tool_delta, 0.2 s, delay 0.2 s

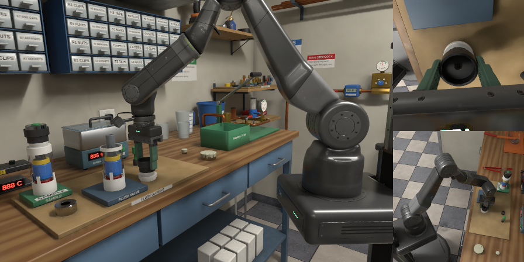R -163 258 803, 0 100 0, -76 0 65, 56. Base. Camera 321, -1 19 98, 100 3 0

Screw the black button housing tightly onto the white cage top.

R500498511500500504490
